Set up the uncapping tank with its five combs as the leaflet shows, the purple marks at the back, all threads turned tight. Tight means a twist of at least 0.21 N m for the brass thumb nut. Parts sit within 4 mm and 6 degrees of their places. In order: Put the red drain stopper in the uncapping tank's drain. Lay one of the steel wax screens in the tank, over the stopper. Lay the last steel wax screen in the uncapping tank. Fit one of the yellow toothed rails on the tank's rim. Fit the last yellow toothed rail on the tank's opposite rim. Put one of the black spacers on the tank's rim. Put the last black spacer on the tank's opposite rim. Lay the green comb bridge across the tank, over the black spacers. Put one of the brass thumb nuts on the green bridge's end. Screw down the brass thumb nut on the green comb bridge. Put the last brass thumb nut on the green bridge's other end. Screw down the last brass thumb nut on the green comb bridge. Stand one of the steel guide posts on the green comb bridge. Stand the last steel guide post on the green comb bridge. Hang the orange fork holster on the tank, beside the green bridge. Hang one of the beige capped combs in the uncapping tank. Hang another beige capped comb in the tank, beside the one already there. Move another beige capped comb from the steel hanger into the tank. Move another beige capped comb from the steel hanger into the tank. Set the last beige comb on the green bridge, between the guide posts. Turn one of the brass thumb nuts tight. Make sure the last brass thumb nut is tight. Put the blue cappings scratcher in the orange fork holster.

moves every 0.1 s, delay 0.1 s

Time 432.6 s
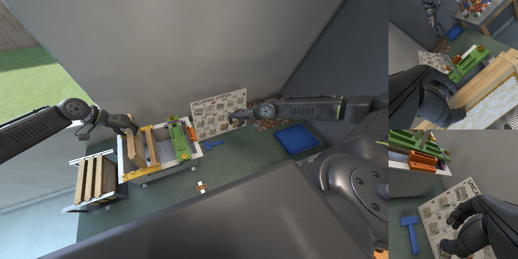C558 R556642350500600500418500558024t513521604i520557605m505557605r491534556l482533550e616554294 L432621321500600500405500468021t513477604i520443605m505443605r492465547l482465543e382561249 E481557

L501511499
L501517498
L501523498
L501529498e506513507
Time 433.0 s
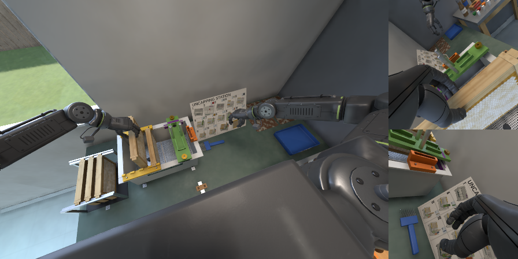C558 R556642350500600500418500558024t513521604i520557605m505557605r491534556l482533550e616554294 L432628321500600500405500468021t513477604i520443605m505443605r492465547l482465543e383564250 E481557

L501533499e507514508
L501534499e508516508
L502533499e508517506
L502531498e508516506
